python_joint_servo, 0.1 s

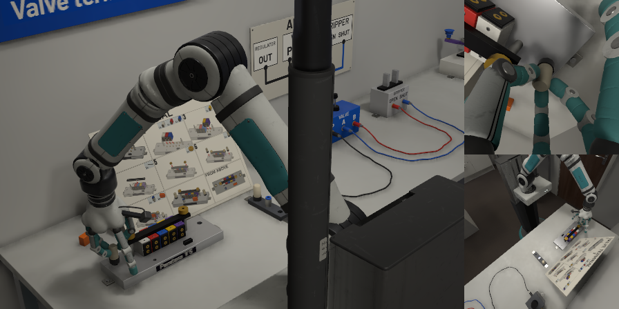R joints -16 34 102 -15 39 -42, 617 117 76, 15 -13 -98, 36 93 -7, 17, tips 0 -17 147, 89 -29 145, 10 13 147, -10 13 146, -89 -29 145. Torso joints 726. Base. Camera -527 703 935, 68 -57 -45, -66 -75 -3
arm.servo_j([-0.278, 0.586, 1.779, -0.263, 0.683, -0.730])
arm.gripper.move(0.017)
arm.move_thumb(0.000, -0.017, 0.147)
arm.move_index(0.089, -0.029, 0.145)
arm.move_middle(0.010, 0.013, 0.147)
arm.move_ring(-0.010, 0.013, 0.146)
arm.move_little(-0.089, -0.029, 0.145)
torso.move(0.726)
base.move(0.000, 0.000, 0.000)

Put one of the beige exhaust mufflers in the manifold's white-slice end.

arm.servo_j([-0.278, 0.590, 1.782, -0.266, 0.676, -0.727])
arm.gripper.move(0.001)
arm.move_thumb(0.000, -0.009, 0.143)
arm.move_middle(0.006, 0.006, 0.143)
arm.move_ring(-0.006, 0.009, 0.143)
arm.move_little(-0.090, -0.029, 0.145)
